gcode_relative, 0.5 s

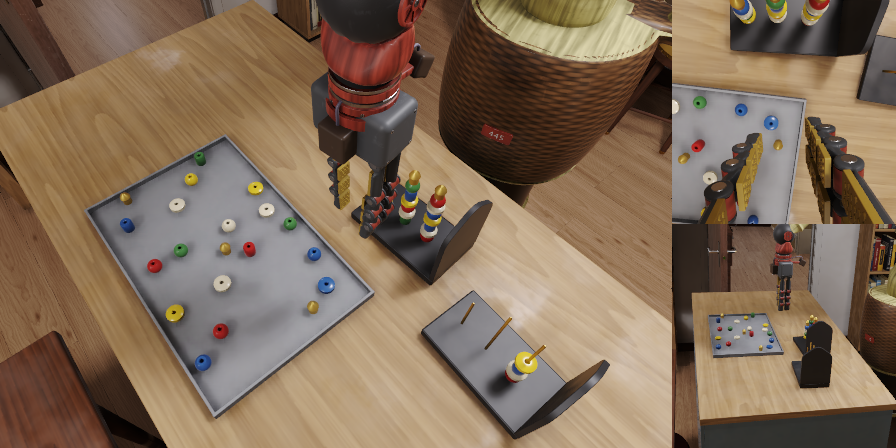R 631 -67 213, -1 0 -100, 14 99 0, 39. Base. Camera 920 93 668, -46 -31 -83, -55 84 0

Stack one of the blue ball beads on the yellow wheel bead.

G91 G1 X-2.0 Y-59.1 Z-64.8 A0.0 B-0.2 C-19.7 S38.8
